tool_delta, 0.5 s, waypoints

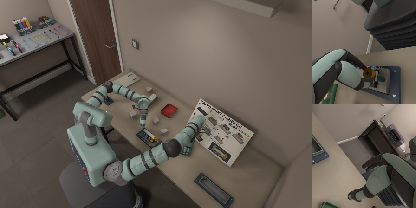R 196 1134 632, 0 100 0, -57 0 -82, 63, tips 13 2 105, 18 77 106, 3 77 105. L -111 1213 861, 0 100 0, -2 0 100, 12, tips 14 -22 104, 13 -57 105, 6 -38 55. Base. Camera 1314, -1 74 67, 100 1 0

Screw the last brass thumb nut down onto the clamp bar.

R501501500500500500501t500499500i500500500m500500500 L501497500500499628488t501489497i502513497m500500498 B500500500
